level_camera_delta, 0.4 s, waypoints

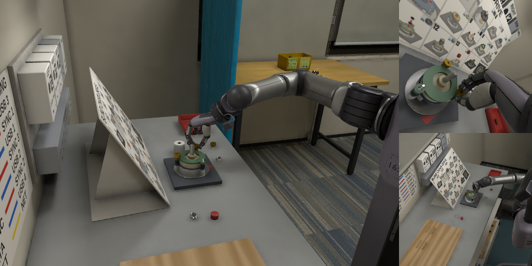R 7 472 896, -11 99 3, -95 -11 30, 11, tips 12 28 104, 20 52 105, 5 50 105, -8 35 48. Base. Camera 546, 2 43 90, 100 -4 0

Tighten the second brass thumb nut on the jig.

R499499500502579501489t503518493i498490496m500490495r500501499 B500500500
